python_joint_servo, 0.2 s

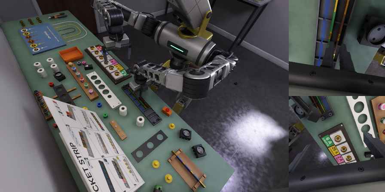R joints 123 62 -98 129 115 -97 1, 310 -221 206, 0 0 -100, 91 -41 0, 110. L joints 104 -2 -111 106 98 -66 1, 299 -64 30, 0 0 -100, -98 21 0, 13. Torso joints 387. Base. Camera 720 251 696, -51 -34 -79, -64 76 9
right.servo_j([2.142, 1.086, -1.711, 2.254, 2.007, -1.689, 0.026])
right.gripper.move(0.110)
left.servo_j([1.812, -0.027, -1.945, 1.854, 1.712, -1.149, 0.019])
left.gripper.move(0.013)
torso.move(0.387)
base.move(0.000, 0.000, 0.000)

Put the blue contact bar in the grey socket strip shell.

left.servo_j([1.863, 0.009, -1.895, 1.877, 1.768, -1.189, -0.004])
